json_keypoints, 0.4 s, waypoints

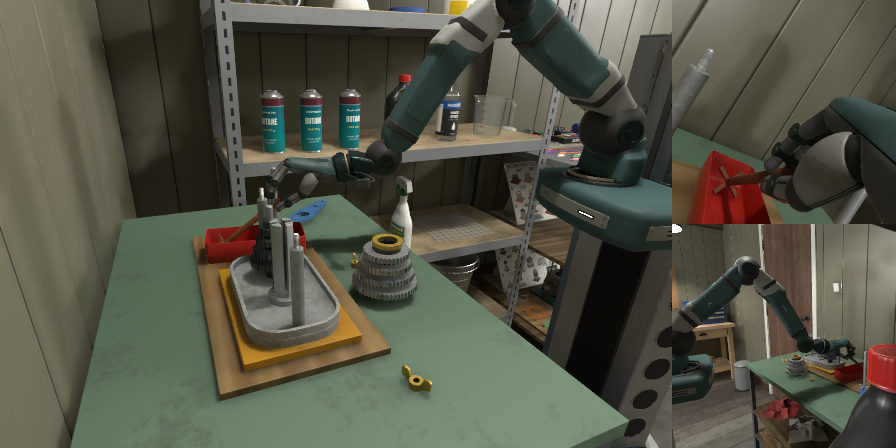R 745 -23 900, 64 7 -77, 76 -20 62, 2, tips 17 37 124, 24 54 125, 6 54 124. Camera 716 764 1176, -11 -92 -38, -99 12 1
{"arm": {"points": [668.1, -31.5, 992.4, 736.2, -20.5, 893.6, 753.2, -25.0, 907.3], "thumb": [16.8, 37.0, 124.1], "index": [23.9, 54.4, 124.5], "middle": [5.6, 54.1, 124.3]}}

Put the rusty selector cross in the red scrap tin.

{"arm": {"points": [642.2, -34.1, 959.6, 713.8, -22.8, 863.4, 728.7, -27.1, 876.0], "thumb": [15.9, 47.8, 121.1], "index": [22.8, 49.4, 123.5], "middle": [5.6, 50.1, 122.4]}}
